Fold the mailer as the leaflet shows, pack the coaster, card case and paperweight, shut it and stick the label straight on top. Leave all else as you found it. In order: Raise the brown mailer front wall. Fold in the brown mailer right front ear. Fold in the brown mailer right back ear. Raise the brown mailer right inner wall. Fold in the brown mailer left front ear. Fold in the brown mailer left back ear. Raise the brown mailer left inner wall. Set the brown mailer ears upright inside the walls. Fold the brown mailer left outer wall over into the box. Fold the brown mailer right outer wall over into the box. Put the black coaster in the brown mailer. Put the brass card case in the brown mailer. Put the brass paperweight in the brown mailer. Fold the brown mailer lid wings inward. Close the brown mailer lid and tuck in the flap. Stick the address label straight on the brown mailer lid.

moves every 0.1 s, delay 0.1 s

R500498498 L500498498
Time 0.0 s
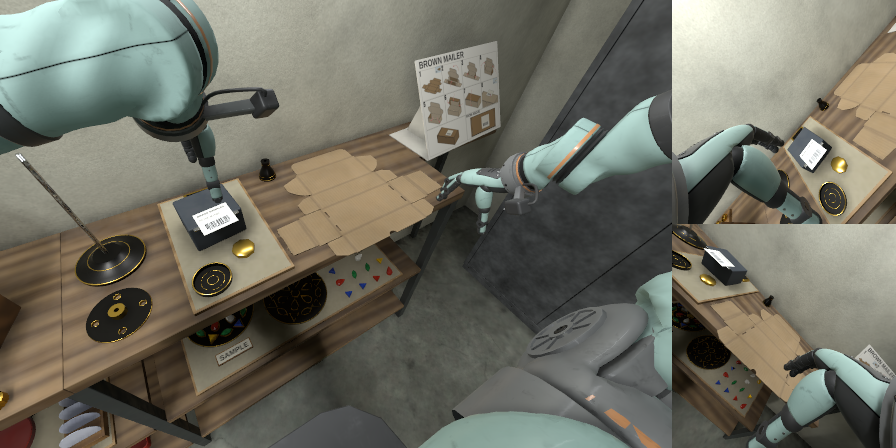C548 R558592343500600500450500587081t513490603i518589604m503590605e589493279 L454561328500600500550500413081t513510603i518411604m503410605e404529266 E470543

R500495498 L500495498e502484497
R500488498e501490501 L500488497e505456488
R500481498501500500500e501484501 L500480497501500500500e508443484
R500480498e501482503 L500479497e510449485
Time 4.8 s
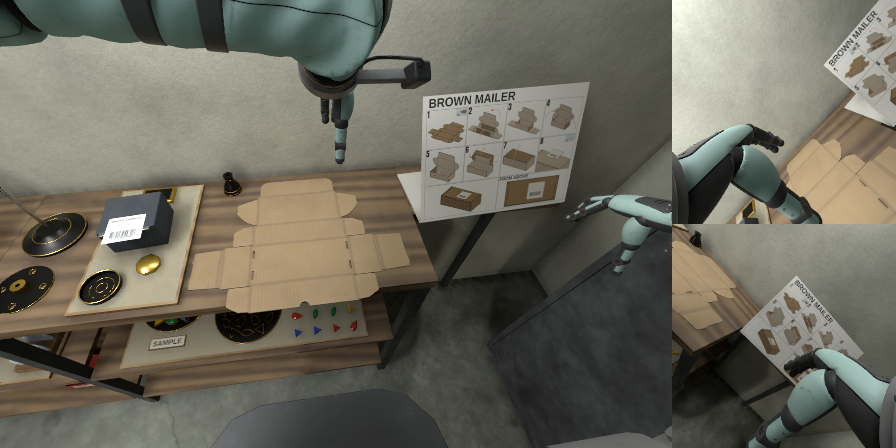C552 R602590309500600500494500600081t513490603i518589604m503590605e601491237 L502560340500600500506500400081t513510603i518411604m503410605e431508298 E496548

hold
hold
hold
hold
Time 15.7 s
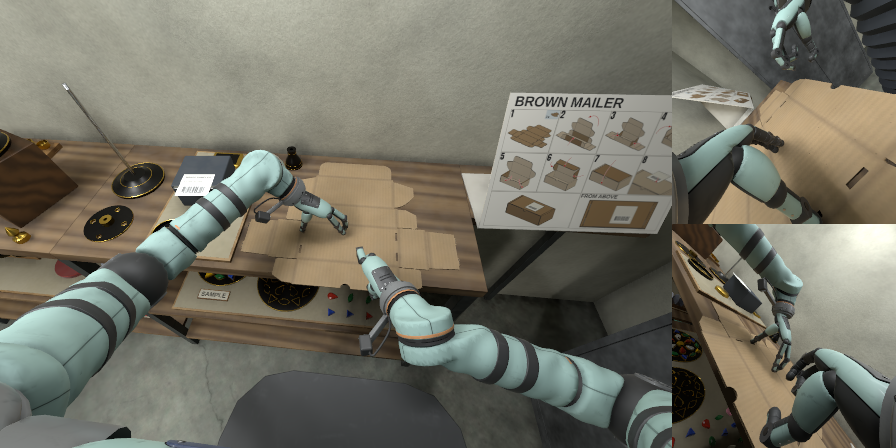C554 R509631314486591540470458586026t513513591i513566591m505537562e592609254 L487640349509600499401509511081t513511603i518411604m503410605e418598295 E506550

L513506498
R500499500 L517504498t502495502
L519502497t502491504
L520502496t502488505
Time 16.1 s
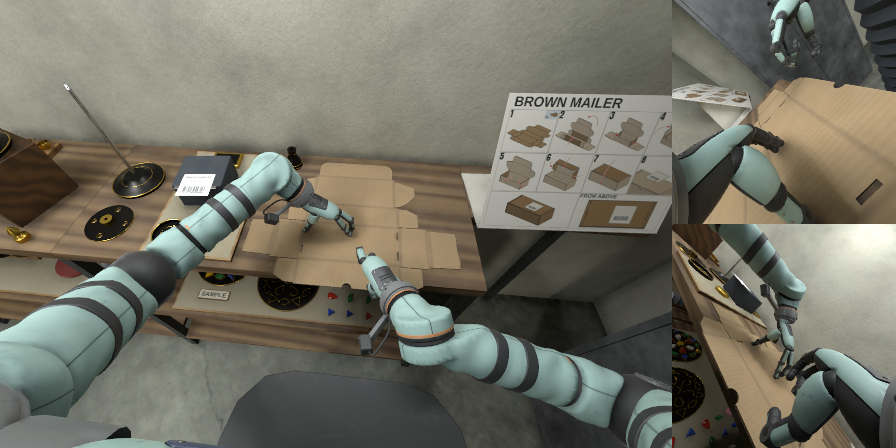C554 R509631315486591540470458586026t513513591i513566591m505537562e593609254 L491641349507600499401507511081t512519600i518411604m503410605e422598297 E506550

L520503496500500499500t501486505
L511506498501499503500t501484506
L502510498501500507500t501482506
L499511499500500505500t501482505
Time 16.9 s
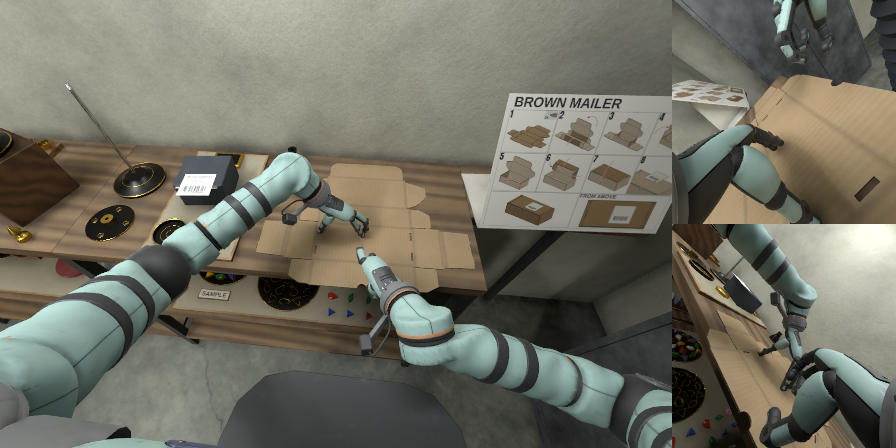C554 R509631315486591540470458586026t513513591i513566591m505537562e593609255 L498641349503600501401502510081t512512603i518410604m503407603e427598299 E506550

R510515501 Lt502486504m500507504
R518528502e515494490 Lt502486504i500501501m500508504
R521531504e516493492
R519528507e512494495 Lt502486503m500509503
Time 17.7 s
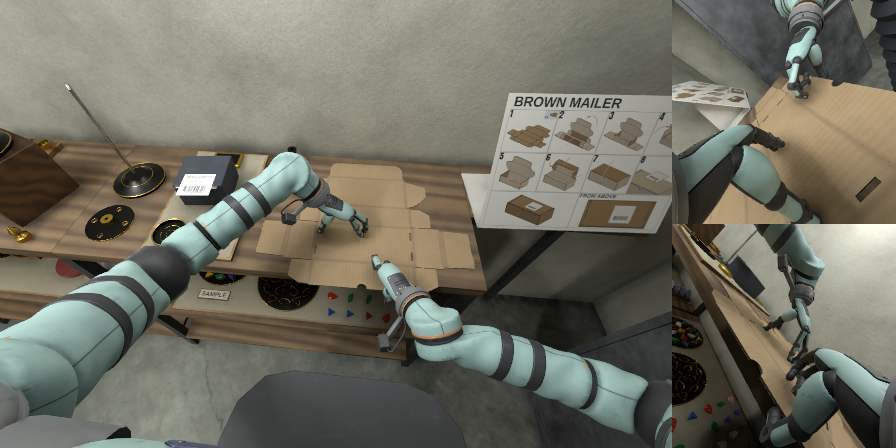C554 R518645320486591540470458585026t513513591i513566591m505537562e599606253 L498641349503600501401503510081t513511603i518413605m504407605e427598299 E506550

R501480506495500499500 Lt501486503m499512503
R501476510490500497500t500501499 Li500496499
R502475518488500495500e499480534 Li500499500m500513504
R502476527489500495500t499503498e497476538 Lt502486504
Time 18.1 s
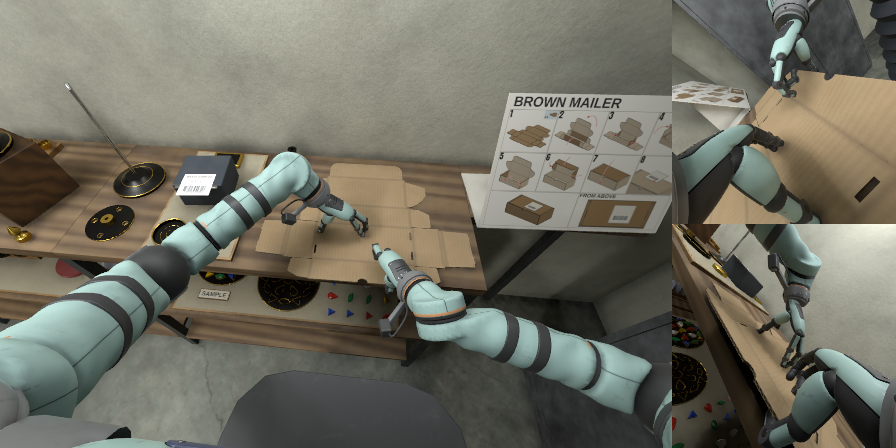C554 R518638323488594533469465588028t514511592i513566591m505537562e599602259 L498641349503600501401503510081t512511603i518410604m503408604e427598299 E506550

R502484534489501496500 Lm501514503
R503492537489502496500t499504498 Lm502513503
R504502536489505497500t499504498 Lm502513503
R504508530490506497500 Lt502488503m502514503
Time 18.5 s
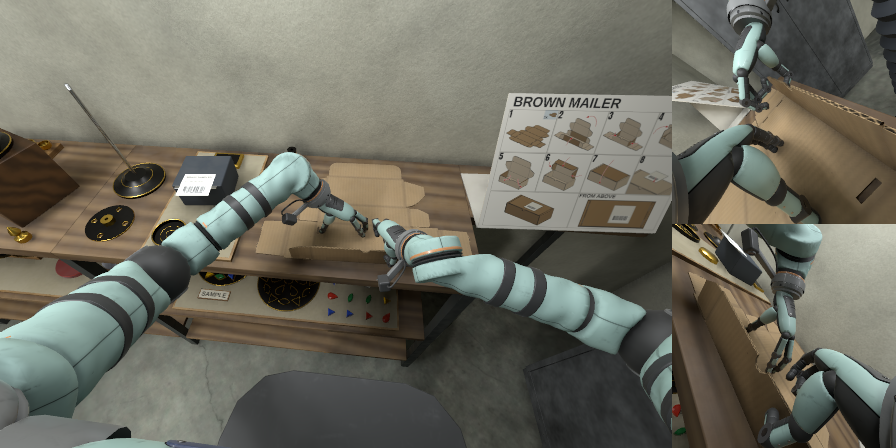C554 R519633335494598518469481593028t515511591i513566591m505537562e597594273 L498641349503600501401503510081t513509604i518410604m502409605e427598299 E506550

R503503508495499498500t498504498
R503496486499490500500
R506495477501487500500 Lt502489502
R509499476501487500500 Lm502515502
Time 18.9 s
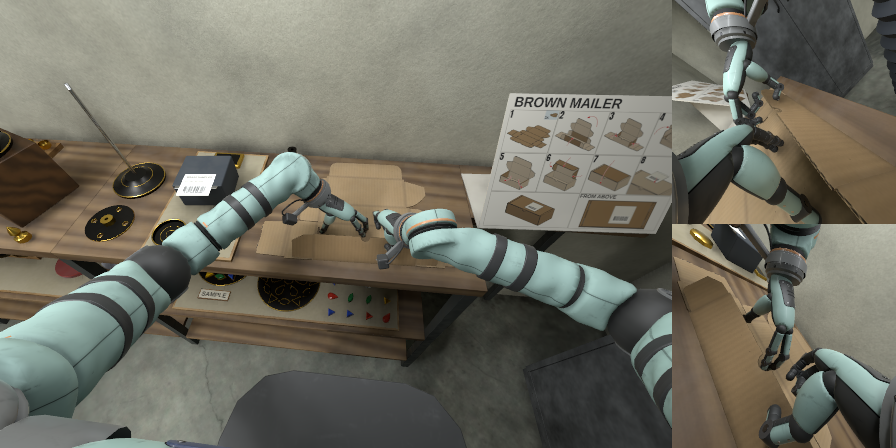C554 R521634337496600509467490594024t514515589i513566591m505537562e596591276 L498641349503600501401503510081t513509604i518410604m503408605e427598299 E506550

R512504477500489500500 Lt501490502
R515508480499490500500t499500500 Lm502516502
R524509484499490500500t500499500e526483484
R534508489500490500500t500498501 Lt501489503
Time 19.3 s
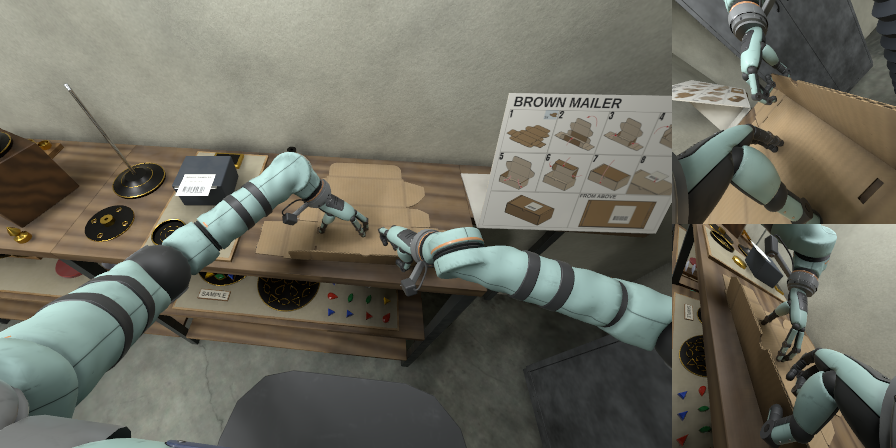C554 R525635328495599509451489587023t513515589i513566591m505537562e605588270 L498641349503600501401503510081t513510603i518410604m503409605e427598299 E506550

R539508492500489500500
R537508494499490500500 Lm502516503
R523505497499494500500
hold
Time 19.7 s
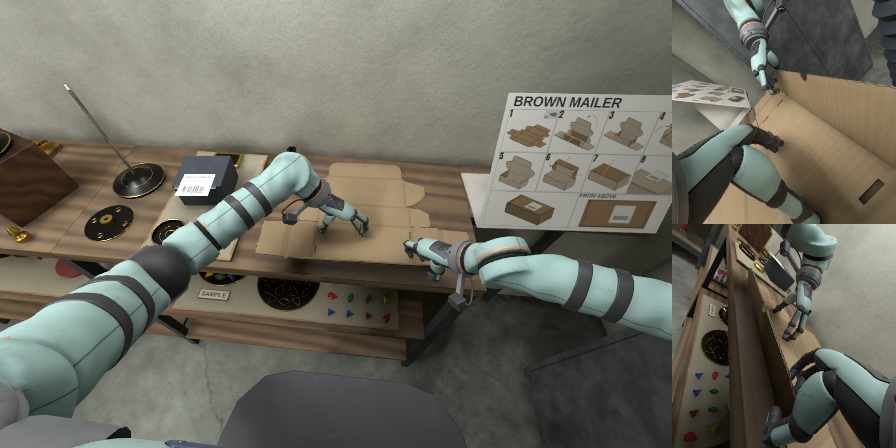C554 R541639323494599509438489578025t513514590i513566591m505537562e616577262 L498641349503600501401503510081t513510603i518410604m503410605e427598299 E506550

Lt500490503
hold
hold
hold
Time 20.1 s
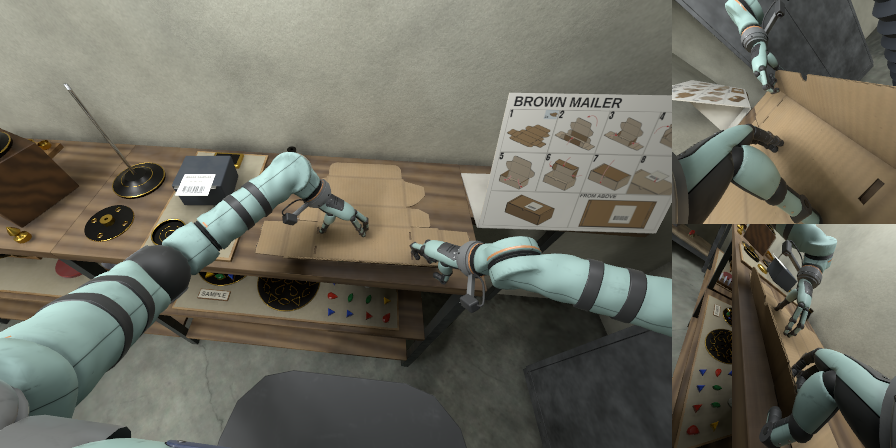C554 R543640323493599508437489577025t513514590i513566591m505537562e617575261 L498641349503600501400503509081t513510603i518410604m503410605e427598299 E506550

Lm502517503
R499499501
hold
R499499501 Lt500491502
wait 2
Re499507496
Re498519487
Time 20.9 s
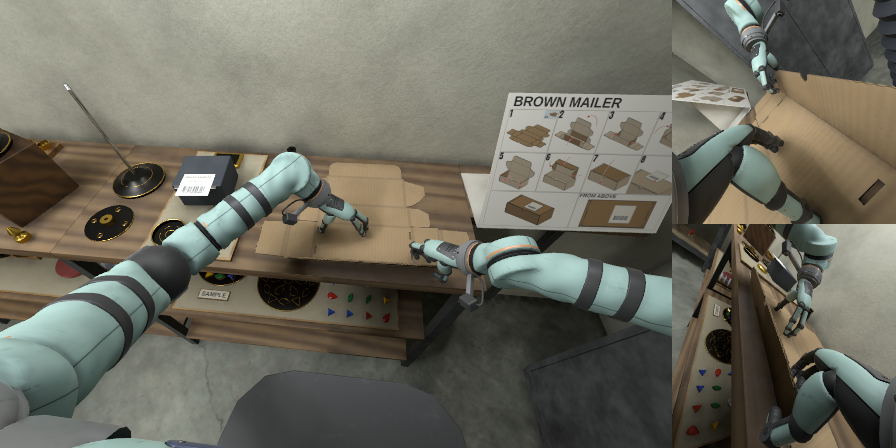C554 R543640323493599508437489577025t513514590i513566591m505537562e617576262 L498641349503600501400503509081t513510603i518410604m503410605e427598299 E506550

Re494529481
Re491534479
Re487536478 Lt499491502
Re483537478 Lm502517503
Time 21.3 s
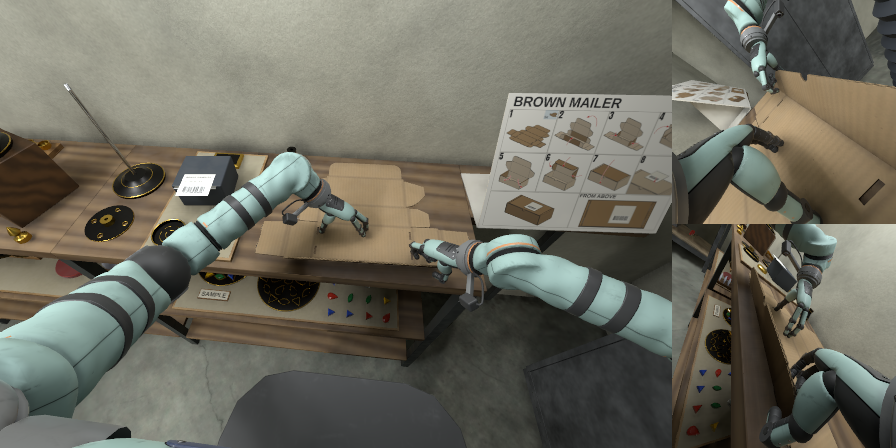C554 R543639323493599508437490577025t513514590i513566591m505537562e615586255 L498641349503600501400503509081t513511603i518410604m503410605e427598299 E506550

Re478537478
Re482526485
hold
Lm502518503
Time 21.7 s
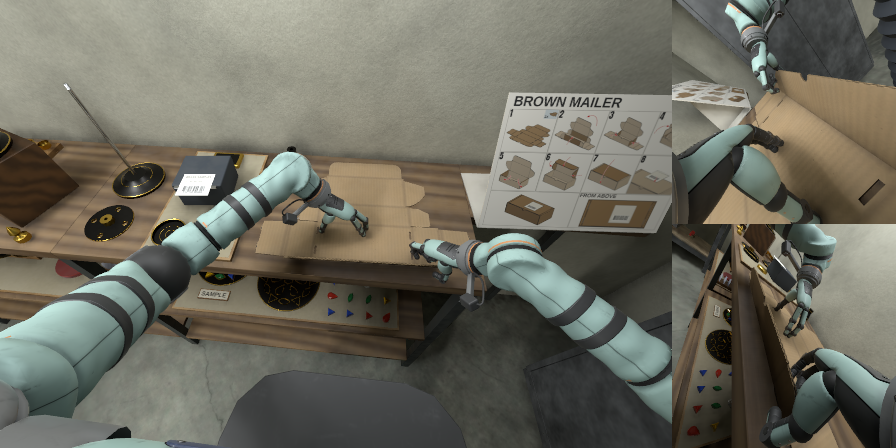C554 R543639323493599508437490577025t513514590i513566591m505537562e607601246 L498641349503600501400503509081t513511603i518410604m503410605e427598299 E506550

hold
hold
R500496509500495500500
R500493518500490500500
R498492519500487500500
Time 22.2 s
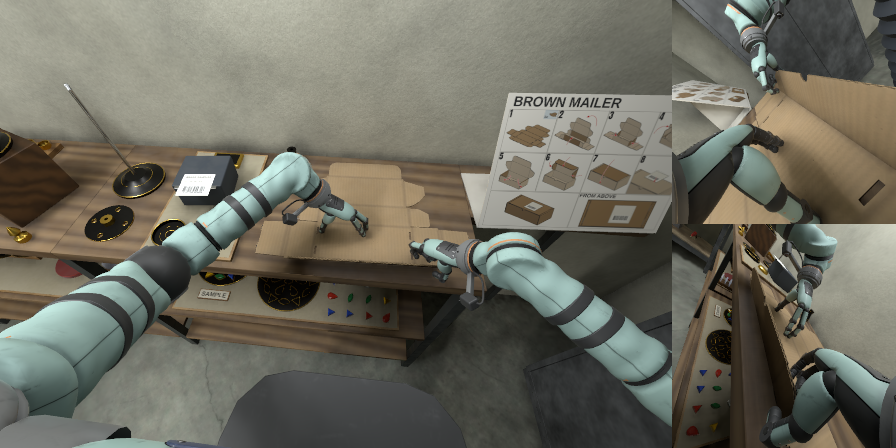C554 R543639325493599508435489575025t513514590i513566591m505537562e607600248 L498641349503600501400503509081t513511603i518410604m503410605e427598299 E506550

R494491517500485500500
R489490514500484500500 Lt500490502
R485492512500483500500
R482493508500483500500 Lt500491501
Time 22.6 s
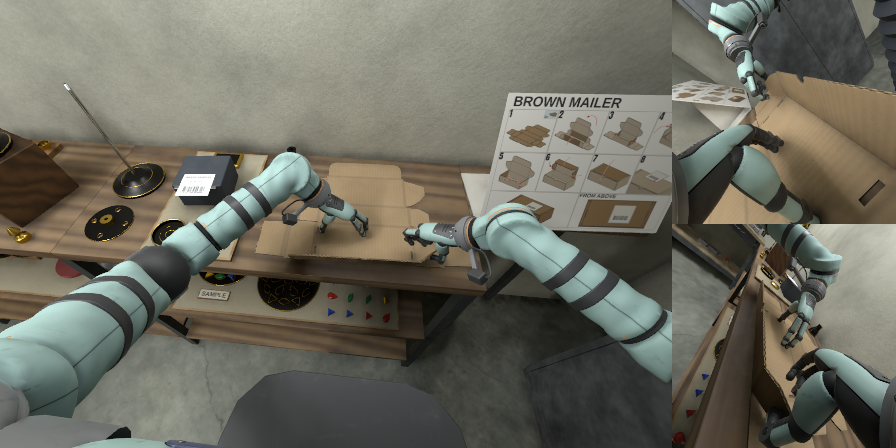C554 R540636332492599506420489559026t514513590i513566591m505537562e607594259 L498641349504600501400503509081t513511603i518410604m503410605e427598299 E506550

R480494504500484500500 Lt499492501
R479497500500484500500 Lt499493501
R478500496499484500500 L497513498t499496500m502518503
R480502492499484500500 Lt499497500
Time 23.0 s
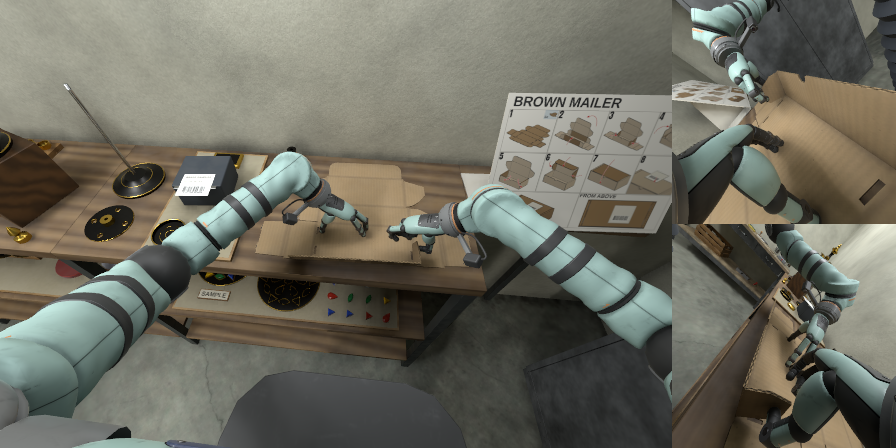C554 R532634333490599504408489537026t513513590i513566591m505537562e602593268 L498641349503600501400503509081t513509603i518410604m503410605e427598299 E506550

R481504488500484500500
R483507485500486500500
R487507484500489500500
R497500496500494500500
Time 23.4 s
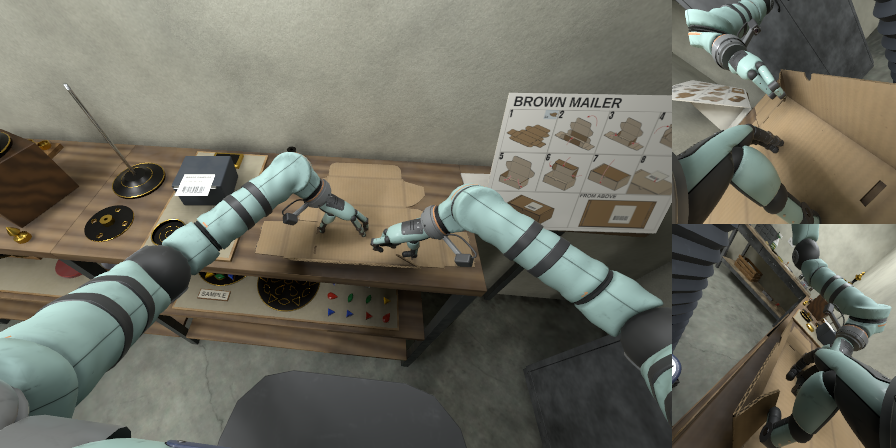C554 R524636328490599502402489514026t513513590i513566591m505537562e598594272 L498641348503600501400503509081t513509603i518410604m503411606e427598299 E506550

R508493510t501500500
R515490514t501500501
R519491510
R522493503 Lm503517502
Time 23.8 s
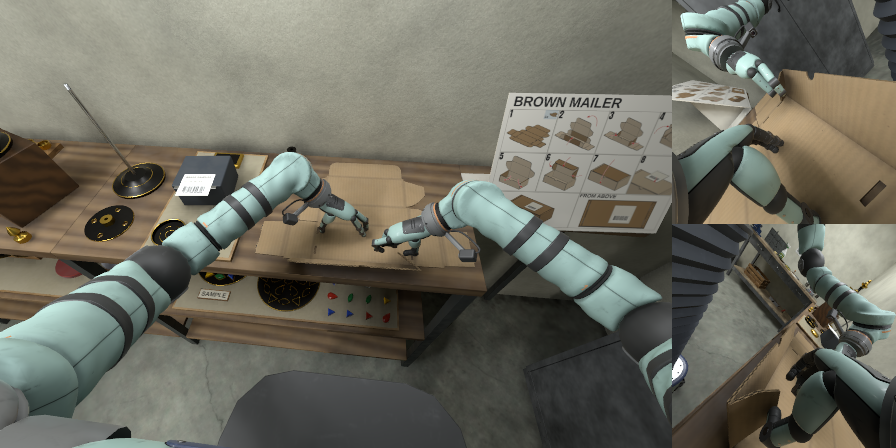C554 R526634330489599501401489509026t513513590i513566591m505537562e598592273 L498641349503600501400503509081t513509603i518410604m503411606e427598299 E506550

R524496503500501500500
R527497518500507500500e505497498
R529498535499513500500e498497505
R528501542500513499500t499500499 Lm503516502
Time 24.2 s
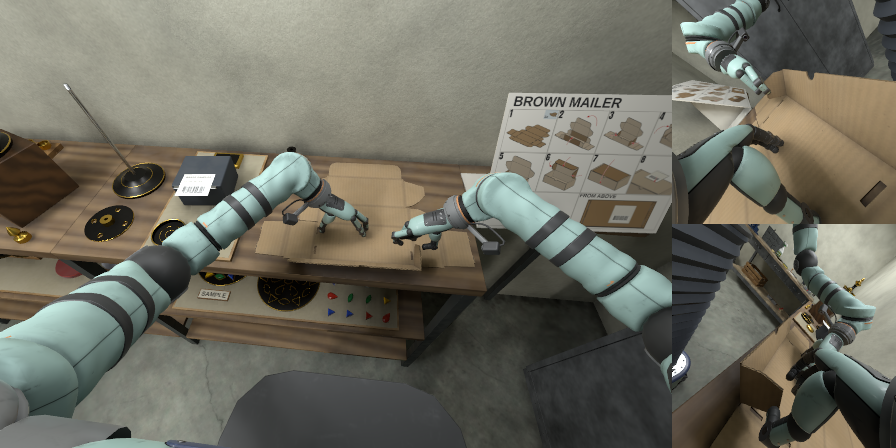C554 R537632334489599502401489513026t514513591i513566591m505537562e602590271 L498641349503600501400503509081t513510603i518410604m503411605e426598299 E506550

R524507542500511499500
R518515539500507500500
R512522534
R505523520501501499500
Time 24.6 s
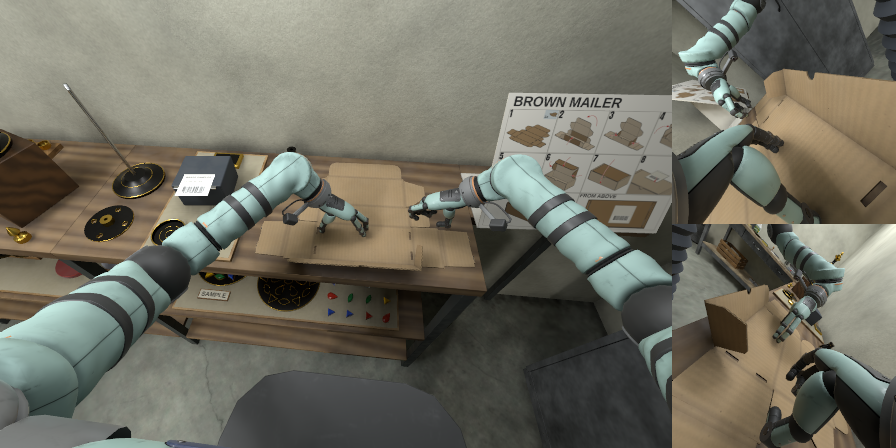C554 R548636351489599502405489528025t513514590i513566591m505537562e596588278 L498641348503600501400503509081t513510603i518410604m504411605e426598299 E506550

R499519507
R495510502 Lm502515502
R493502501
R492499501t502500500
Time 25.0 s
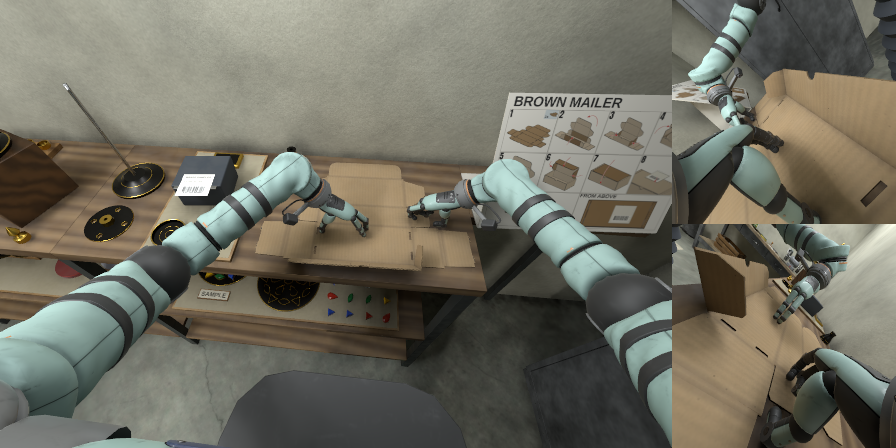C554 R549644357489599503405489529026t513513590i513566591m505537562e589590282 L498641348503600501400503509081t513510603i518410604m504411605e426598298 E506550

R492499501t501500500
R494495500
R495490500 Lt500496501m502515503
R492484500t501501500
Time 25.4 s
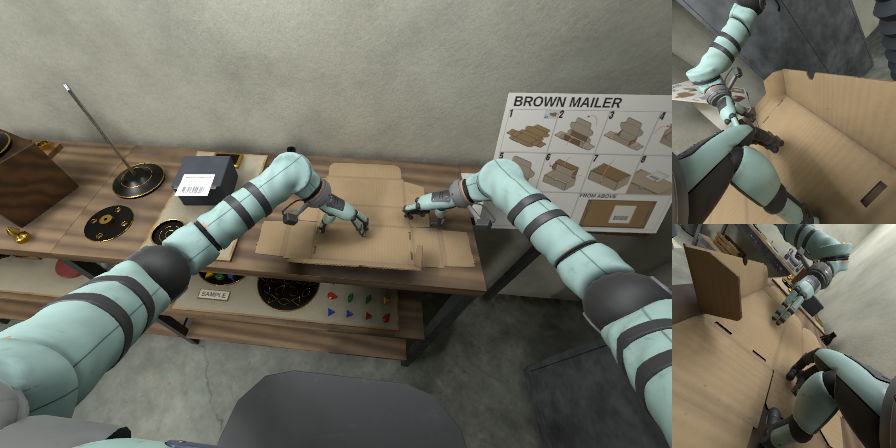C554 R547643357490599503405489529027t513512591i513566591m505537562e589590282 L498641348503600501400503509081t513510602i518410604m504411605e426598299 E506550

R488480501t501502500 Lm502514503
R484481502
R480485502
R476491502t501504498
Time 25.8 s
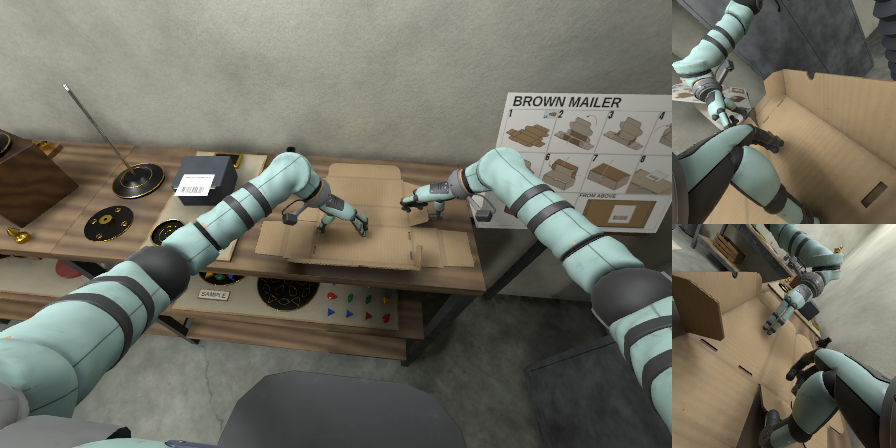C554 R543636357490599503405490529028t513511591i513566591m505537562e590588283 L498641349503600501400503509081t513510603i518410604m503411605e426598299 E506550

R474497502t501505499 Lm503513503
R474504502
R477510502t502502500
R480515502t502499500 Lt501497500
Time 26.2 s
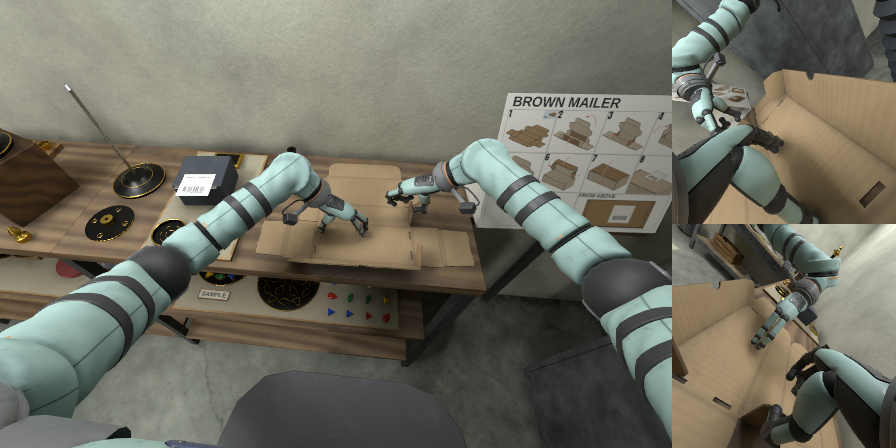C554 R534632358490599503405490529022t514517589i513566591m505537562e587587286 L498641349503600501400503509081t512509603i518410604m503410605e427598299 E506550

R484518502t501496501 Lt501497500
R487518501t500497501
R491515500t499497501
R499500500t498498501
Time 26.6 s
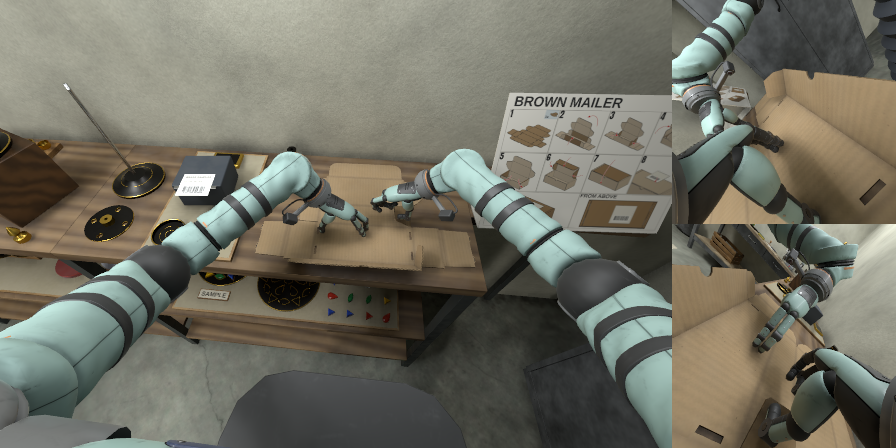C554 R527640358490599503405490529024t515515590i513566591m505537562e581590287 L498641348503600501400503509081t513509602i518410604m504410605e427598299 E506550

R507485500t498498500
R514481499t498499500
R518483498
R521489498 Lm502515502
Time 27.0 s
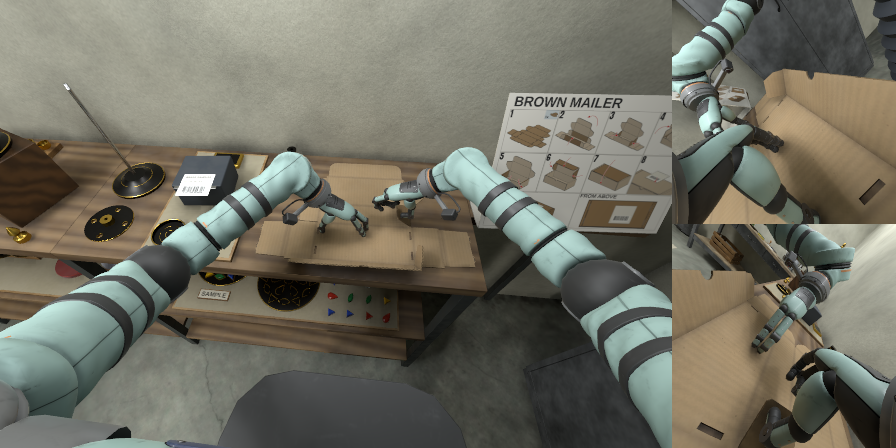C554 R529636358490599503405489529026t513513590i513566591m505537562e584589286 L498641348503600501400503509081t513509602i518410604m504410605e427598299 E506550

R522494499
R514497500t501501500
R504499500
hold
